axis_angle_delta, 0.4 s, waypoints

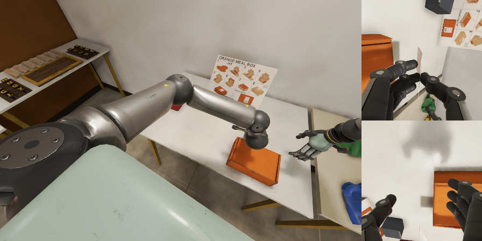R 684 -299 170, 13 20 -97, -99 -5 -14, 90, tips 0 -55 145, 23 53 147, 0 53 147, -23 52 147. L 641 -81 197, 74 -6 -67, 68 4 74, 0, tips 0 5 143, 23 -16 146, 0 -9 143, -23 -16 146. Base. Head 32 53. Camera 120 37 784, 51 32 -80, 52 -85 0

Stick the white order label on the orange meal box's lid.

right position: 0.0 0.0 0.0; rotation: -0.54 -0.32 0.78 0.2; gripper: 9.0; thumb: 0.0 0.1 0.0; index: 0.0 0.0 0.0; middle: 0.0 0.0 0.0; ring: 0.0 0.0 0.0
left position: -7.5 -7.4 -0.7; rotation: -0.44 0.74 0.51 2.4; thumb: 0.0 -0.7 -0.3; index: 0.0 0.0 0.0; middle: 0.0 0.9 -0.4; ring: 0.0 0.0 0.0
base: 0.0 0.0 0.0
